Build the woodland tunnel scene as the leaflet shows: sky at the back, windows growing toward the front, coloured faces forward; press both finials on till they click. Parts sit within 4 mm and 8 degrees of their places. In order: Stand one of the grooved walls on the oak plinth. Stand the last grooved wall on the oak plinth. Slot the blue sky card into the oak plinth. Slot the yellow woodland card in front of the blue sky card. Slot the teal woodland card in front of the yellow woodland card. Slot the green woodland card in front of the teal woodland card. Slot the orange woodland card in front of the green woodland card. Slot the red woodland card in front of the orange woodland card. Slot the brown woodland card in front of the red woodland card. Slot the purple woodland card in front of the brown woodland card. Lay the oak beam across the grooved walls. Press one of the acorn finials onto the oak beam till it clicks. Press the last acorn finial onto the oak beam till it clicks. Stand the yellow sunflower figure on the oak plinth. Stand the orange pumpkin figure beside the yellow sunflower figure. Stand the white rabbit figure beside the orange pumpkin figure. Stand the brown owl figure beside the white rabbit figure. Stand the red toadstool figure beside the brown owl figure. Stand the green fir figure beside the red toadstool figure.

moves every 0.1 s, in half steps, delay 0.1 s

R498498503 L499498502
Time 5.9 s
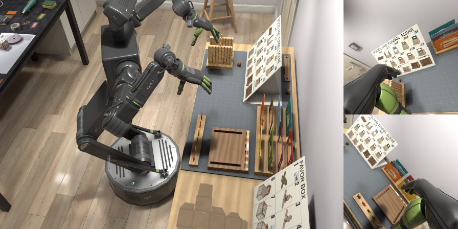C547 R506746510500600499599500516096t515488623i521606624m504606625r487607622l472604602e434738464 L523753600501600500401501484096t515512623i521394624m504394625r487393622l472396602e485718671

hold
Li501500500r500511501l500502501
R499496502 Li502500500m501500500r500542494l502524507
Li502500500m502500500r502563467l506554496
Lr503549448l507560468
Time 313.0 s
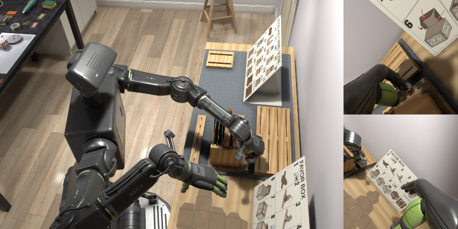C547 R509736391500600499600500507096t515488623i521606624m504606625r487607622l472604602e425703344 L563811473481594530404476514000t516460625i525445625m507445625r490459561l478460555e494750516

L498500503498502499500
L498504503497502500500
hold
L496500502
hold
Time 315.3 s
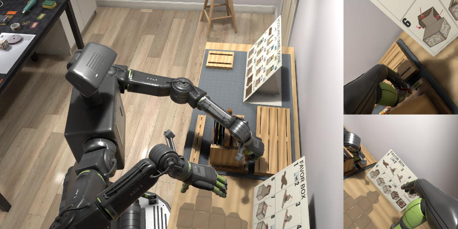C547 R509736391500600499600500507096t515488623i521606624m504606625r487607622l472604602e425703344 L563813473479595524404475514000t515460624i525446625m507445625r490459561l478460555e494752518

L494502511489496502500
L494504508489496502500
L493506510488496503500
L490508513486496505500
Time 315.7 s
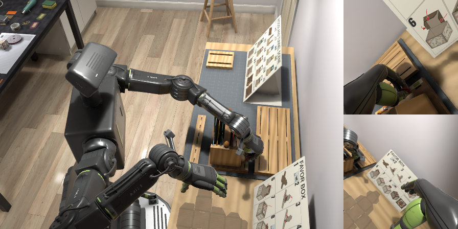C547 R509736391500600499600500507096t515488623i521606624m504606625r487607622l472604602e425703344 L562814474477596517404475514000t515460624i525445625m507445625r490459561l478460555e494753523

L492506514486494505500
L492504511488494503500
L492504507
hold
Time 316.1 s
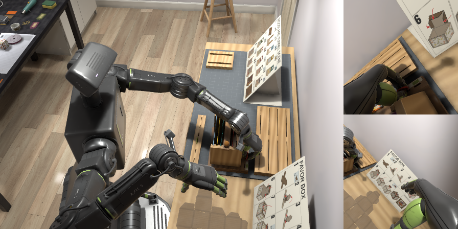C547 R509736391500600499600500507096t515488623i521606624m504606625r487607622l472604602e425703344 L561815475475596507404474512000t516459624i525446625m507446624r490459561l478460555e494755528

L495504504499500502500
hold
L496502505
L495498504
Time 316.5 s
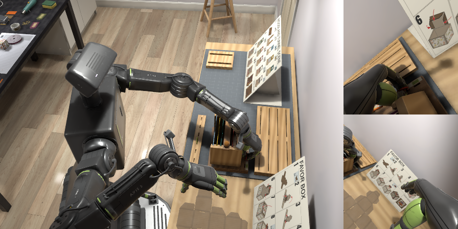C547 R509736391500600499600500507096t515488623i521606624m504606625r487607622l472604602e425703344 L561815475474596506404474513000t516459624i525446625m507446624r490459561l478460555e493755528

L496492502
L496488502501500498500
L497484500
L497488500
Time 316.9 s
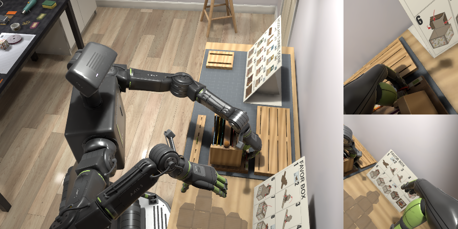C547 R509736391500600499600500507096t515488623i521606624m504606625r487607622l472604602e425703344 L561813476475597507404474512000t515459624i525445625m507446624r490459561l478460555e494754529

hold
hold
hold
L500500500504500498500
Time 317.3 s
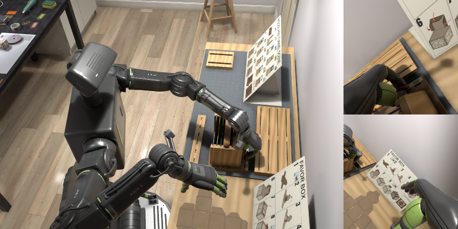C547 R509736391500600499600500507096t515488623i521606624m504606625r487607622l472604602e425703344 L561813475475597507404474512000t515459624i525445625m507446624r490459561l478460555e494754529

L504502498511500496500
L504502495514500495500
L504500495512498494500
L501498498508500496500
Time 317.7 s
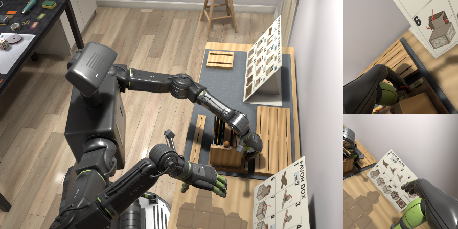C547 R509736391500600499600500507096t515488623i521606624m504606625r487607622l472604602e425703344 L563814474478596515403477510000t515459624i525445625m507446624r490459561l478460555e494753524

hold
hold
hold
L495498504496496499500e502494507
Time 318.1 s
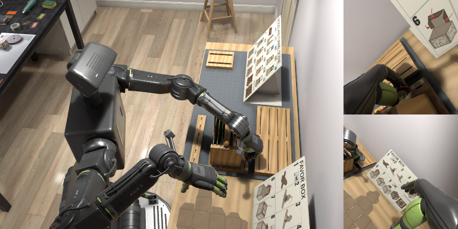C547 R509736391500600499600500507096t515488623i521606624m504606625r487607622l472604602e425703344 L563814475478596516403477510000t515459624i525445625m507446624r490459561l478460555e494753523

L493498502494492498500i499503500m499501500
L495498504496494499500
hold
hold
